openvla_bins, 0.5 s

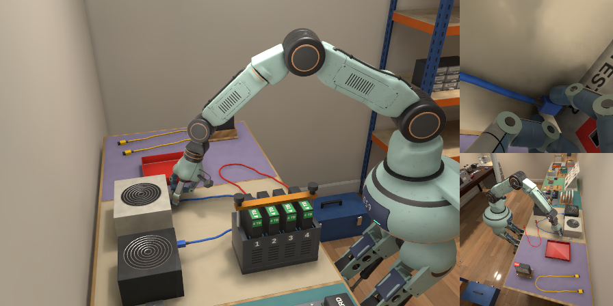R -156 144 1266, -31 86 40, -92 -16 -35, 31, tips 0 28 101, 20 13 145, -16 10 140. Base. Camera 757, -2 -87 -49

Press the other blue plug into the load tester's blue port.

128 128 128 128 128 128 61 128 128 128 123 122 128 125 129 128 128 128 128
